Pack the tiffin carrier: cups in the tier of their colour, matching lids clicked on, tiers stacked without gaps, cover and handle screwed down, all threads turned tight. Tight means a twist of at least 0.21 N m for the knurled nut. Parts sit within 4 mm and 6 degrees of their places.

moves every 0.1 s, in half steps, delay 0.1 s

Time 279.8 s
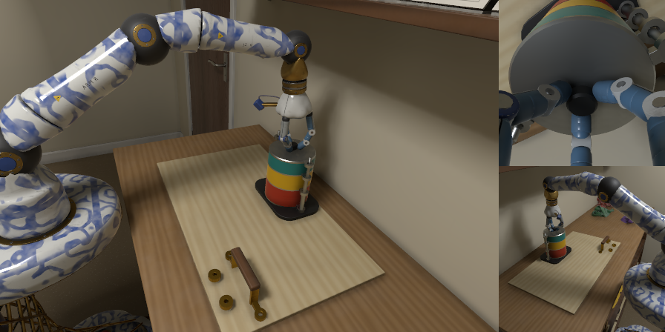C533 R536598431511599498561495579021t500482646i516510646m484508647e450532410

R500496500t500505499i495497498m505496498
R499492498t500499500i499500500m501500500
R495478491501504498500i501501500m499500500
R493466481503510497500t500499499i501501499m499501499
R486470462507520494500t500498499i502500499m498501499e471458493
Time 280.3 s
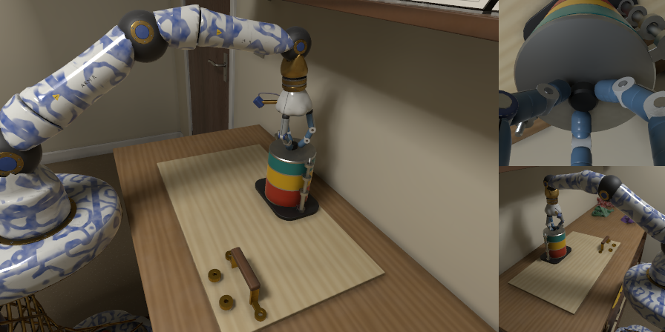C533 R535595430512599499563493578024t500481646i518511647m483509647e450530410

R481486445509530493500t500494500i505502500m494504500
R477492438511536493500t500489501i510505501m490506500
R478494435511536493500t500485501i514508501m486508500
R478498435511536493500t500482500i516509500m485509500
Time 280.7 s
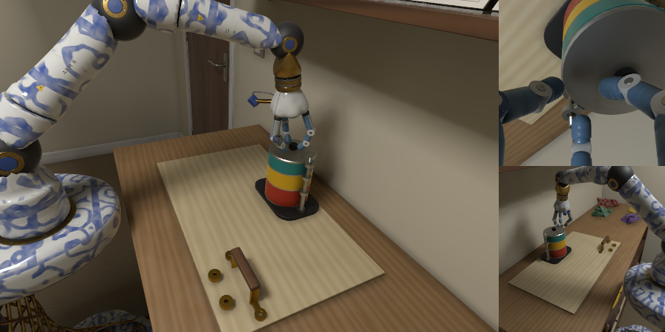C533 R531592418518598503578484561039t500472647i524514646m477513647e442520406

R477500438511536495500t500482500i517510500m484510500
R477498438513536494500t500482500i517510500m484510500
R478498435513536494500t500482500i517510500m483510500
R478500435514534496500t500482500i516510500m483510500
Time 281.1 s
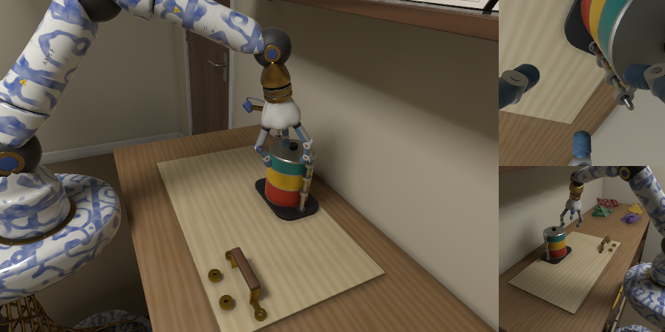C533 R527591404524597507590475535083t500450647i543525647m458524647e434511401

R479500437514534496500t500482500i516510500m483510500
R477500438514534496500t500485500i516509500m484509500
R476498436515536496500t500486500i514508499m486508499
R478498435517534495500t500490499
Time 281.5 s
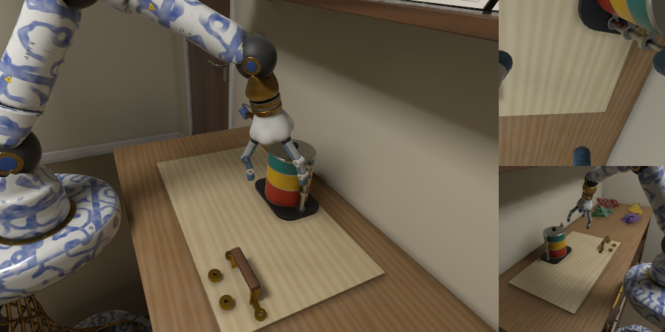C533 R522592390529595511595470507129t500429647i563537647m438536647e429505394

R479500437516534498500t500492499
R479502437516534498500t500497500m498501500
R477504438518534497500t500499500
R477508438518532499500
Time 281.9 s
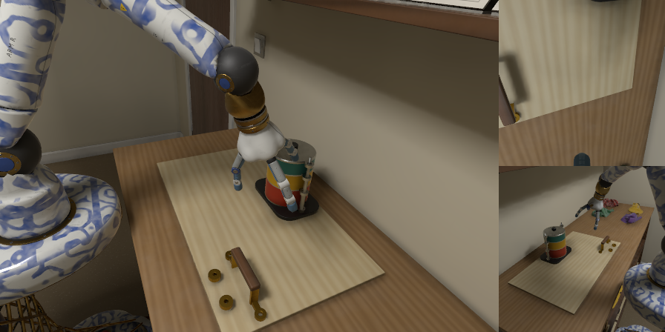C533 R518592376535592515592468478142t500419646i569540646m431540646e424502387

R479518437518532499500
R479538437518532499500
R479558439518532499500e524508483
R482580451516526498500e541518485
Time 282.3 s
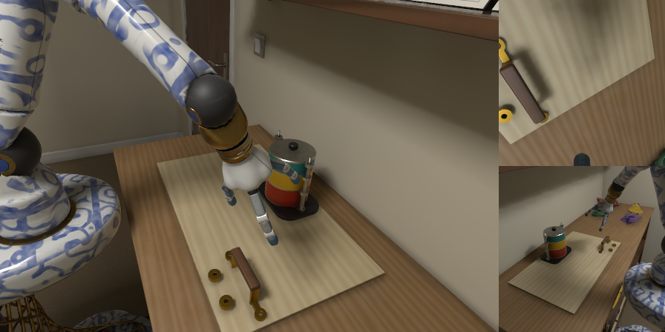C533 R513598363540590519583473452142t500420647i569540646m431540647e424501381

R489592466510518499500
R492582479504510501500
R495560491502504499500
R498532499
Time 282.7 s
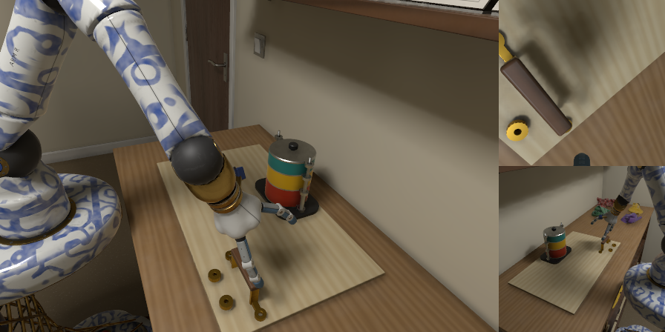C533 R511616356543588520577477440142t500420647i569540646m431540647e434505378

hold
hold
hold
hold
R501516502
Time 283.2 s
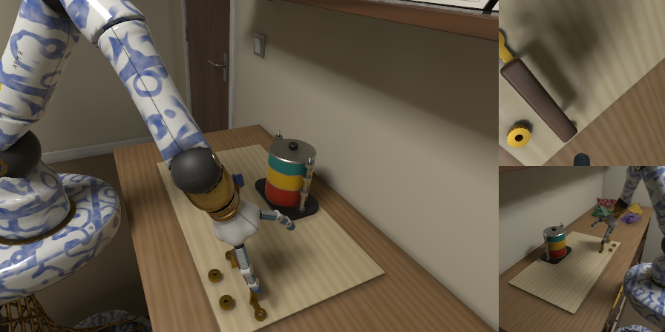C533 R511618356543588520577476440142t500420647i569540646m431540647e436507377

R503534503
R502540501501500502500
R500534500
R500520500
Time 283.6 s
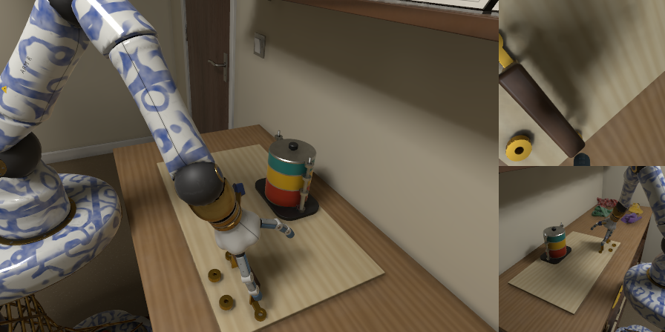C533 R511625357542588521577477440142t500420647i569540646m431540647e440510377

hold
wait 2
Rt500506500i495497500m505497500
Rt500512500i490494500m510494500
Rt500512500i489494500m510494500
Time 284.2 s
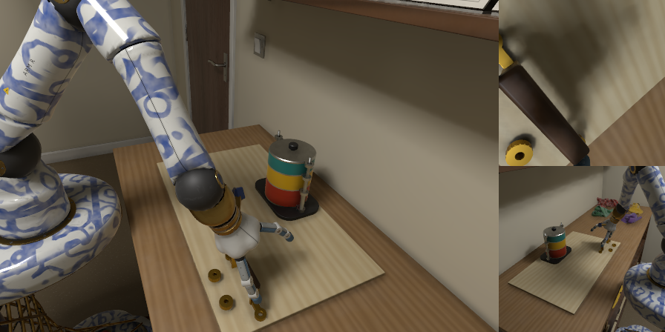C533 R511627357542588520577477440142t500421647i568540646m432539647e442511376

Rt500509500i490494500m510495500
Rt500499500i496497500m499501500
Rt500493500i496497500
Rt500499501i496498501m504496501
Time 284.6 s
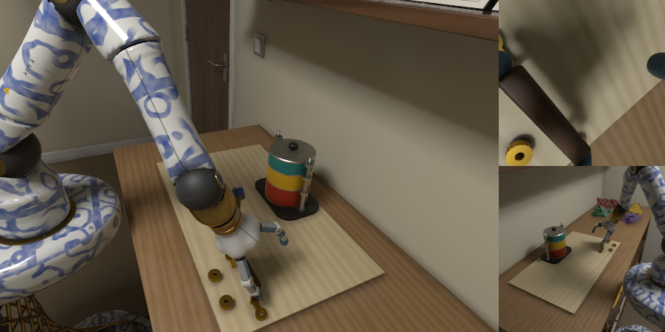C533 R511627357542588520577477440120t500431646i556532647m440536646e442511376

Rt500506501i490495501m513492501
R500486500t500509501i491495501m513492501
R498462501t500509501i492495500m512492501
R498432501t500509501i495497500m509491501
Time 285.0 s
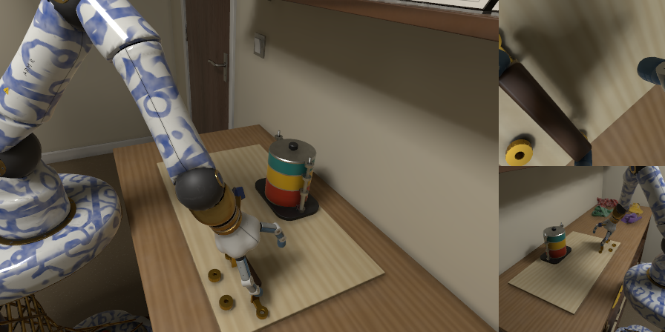C533 R511626357542588520577477440113t500429647i549528647m444535647e441510376

R500408500m508490501
R504394505498500501500m508489501
R506390513
R511394524
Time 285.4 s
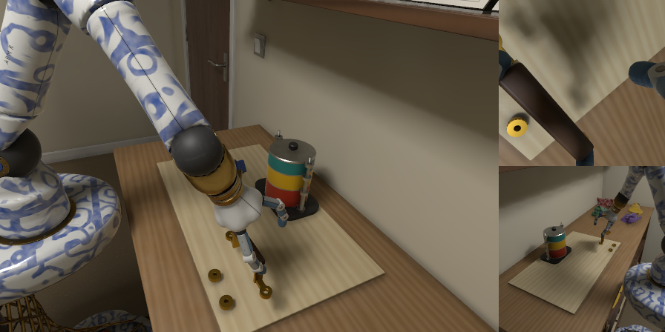C533 R511608357543588520577476440109t500430647i544525647m444536647e429503378

R517400539t500506501i503502500m505490501
R524412556t500504501i504503500m503491501
R530426571t500503501i505503500m502493501
R535442584t500504501m504492501e494502531
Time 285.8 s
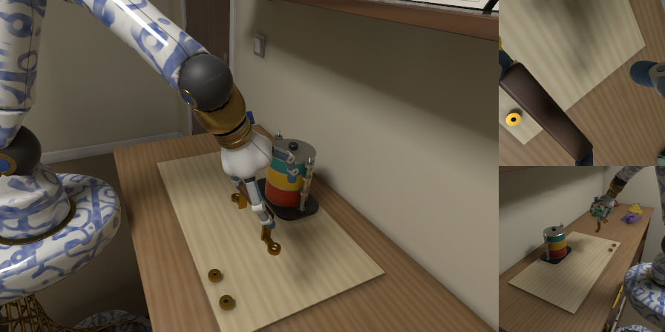C533 R514586365542588520577477440111t500429647i546527647m443535647e419498381

R540460593t500508501i498498500m509490501
R540476599t500509501i496497500m510490501
R542488599i495497500m511490501
R542494600
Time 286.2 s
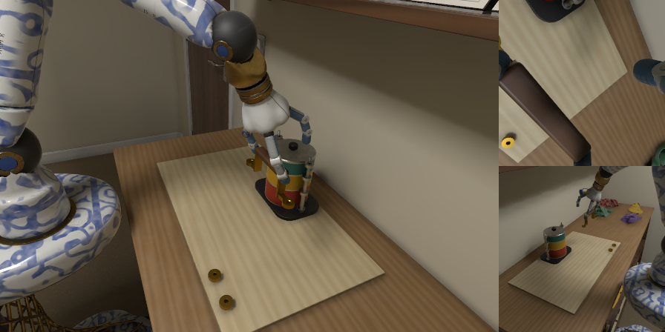C533 R523577385542589519577477440112t500429647i547527647m442534647e419500388

R541498603
R540498601
R540498599i501500500m508489501
R542502600501498498500i501501500m508490501
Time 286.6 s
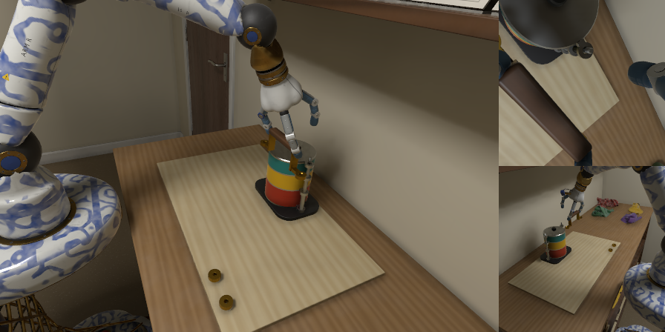C533 R532576407542589519577477440109t500430647i544525647m443535647e426505398

R542504599t500507501i502501500m507490501
R534504588t500505501i503502500m505491501
R527508567t501504501i504503500m504493501
R517506539i504502500
